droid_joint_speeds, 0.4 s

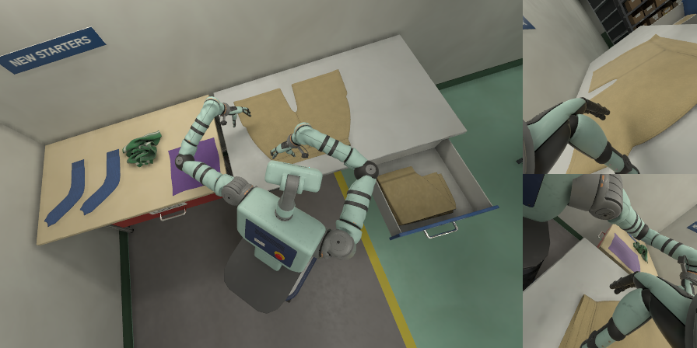R joints 116 21 -63 90 135 -81 -7, 391 173 891, 0 0 -100, -54 84 0, 81, tips 13 -10 103, 18 89 104, 3 90 105. L joints -11 83 53 103 133 -89 14, 463 472 885, -2 -15 -99, -93 36 -3, 81, tips 13 10 103, 18 -89 104, 3 -90 105. Torso joints 80. Base. Camera -22 -154 1986, 24 31 -92, 54 -83 -14

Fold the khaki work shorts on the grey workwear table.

[0.04, 0.02, -0.04, 0.01, 0.03, 0.04, -0.02, 0.00, 0.000, 0.000, 0.000, 0.000, 0.000, 0.000, 0.000, 0.000, 0.000, 0.95, 0.37, -1.19, -0.80, 0.07, 0.21, -0.95, 0.00, 0.000, 0.000, 0.000, 0.000, 0.000, 0.000, 0.000, 0.000, 0.000, -0.002, 0.000, 0.000, 0.000]
